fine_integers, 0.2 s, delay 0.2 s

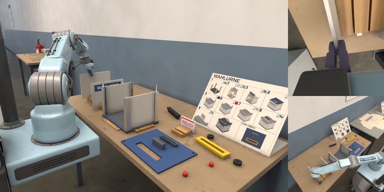R 463 614 994, 29 0 -96, 1 -100 0, 5. Camera -96 -738 1297, 58 76 -31, 80 -60 1
46314,61447,99430,31056,129,4655,521

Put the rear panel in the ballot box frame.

44311,61368,108266,31186,3232,4682,0
